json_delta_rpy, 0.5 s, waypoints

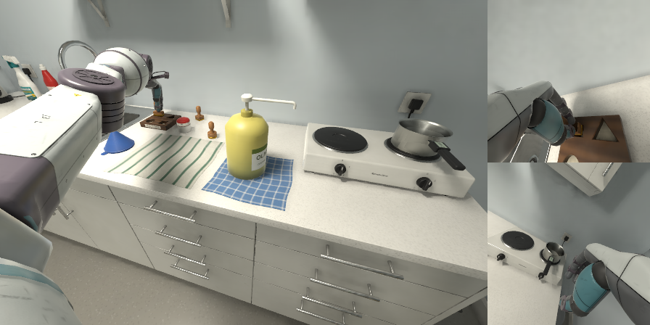R 701 -256 1216, 17 3 -99, 97 17 17, 39, tips 21 28 153, 30 88 155, 6 88 154. L 802 965 978, -5 6 -100, -69 -72 -1, 3, tips 21 -45 153, 30 -65 153, 5 -72 154. Base. Head 34 36. Camera 229 49 1332, 68 45 -59, 55 -83 0

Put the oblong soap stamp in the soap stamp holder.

{"right": {"position": {"x": 0.0, "y": -0.3, "z": -0.1}, "thumb": {"thumb_x": -0.1, "thumb_y": -0.3, "thumb_z": 0.0}, "index": {"index_x": 0.0, "index_y": 0.2, "index_z": 0.0}, "middle": {"middle_x": 0.0, "middle_y": 0.7, "middle_z": -0.2}}, "left": {"position": {"x": -0.4, "y": -0.2, "z": -7.8}, "rotation": {"roll": 0.1, "pitch": 0.0, "yaw": 0.0}, "grip": 0.00, "thumb": {"thumb_x": -0.1, "thumb_y": -9.0, "thumb_z": -3.0}, "index": {"index_x": -0.2, "index_y": 1.6, "index_z": -0.6}, "middle": {"middle_x": 0.7, "middle_y": 7.5, "middle_z": -3.2}}, "base": {"forward": -0.1, "left": 0.0, "turn_left": 0.0}}
